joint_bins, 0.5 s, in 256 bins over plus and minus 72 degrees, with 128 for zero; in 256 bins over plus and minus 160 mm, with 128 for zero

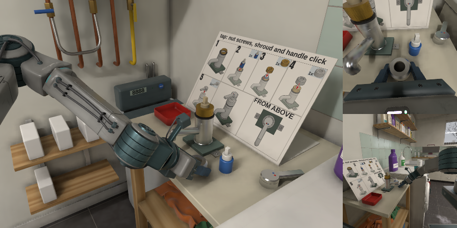R joints -46 71 -79 136 140 65 83, 560 -129 796, 75 -17 -64, -22 -97 -1, 56. Torso joints 396. Base. Camera 98 -405 1235, 70 54 -47, 61 -79 -1

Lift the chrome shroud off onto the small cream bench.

128 128 128 128 129 128 128 164 128 128 128 128
